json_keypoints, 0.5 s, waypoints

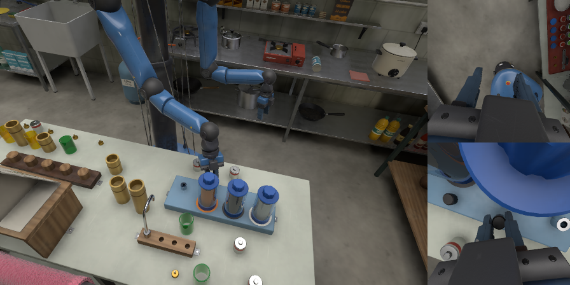R 635 -11 93, 34 -6 -94, -17 -99 0, 23. L 342 451 92, 8 3 -100, 43 -90 0, 56. Base. Camera 1162 -319 925, -62 35 -70, 44 89 6
{"right": {"points": [594.3, -4.3, 206.1, 638.2, 10.1, 93.2, 630.9, -32.2, 93.2]}, "left": {"points": [332.0, 446.8, 211.4, 357.9, 416.8, 92.0, 325.4, 485.2, 91.7]}, "base": [0.0, 0.0, 0.000]}

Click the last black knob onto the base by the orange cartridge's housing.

{"right": {"points": [594.6, -4.1, 192.3, 636.6, -1.0, 79.5, 633.2, -20.7, 79.5]}, "left": {"points": [331.8, 446.6, 211.6, 357.7, 416.6, 92.2, 325.2, 485.0, 91.9]}, "base": [0.1, 0.1, 0.000]}
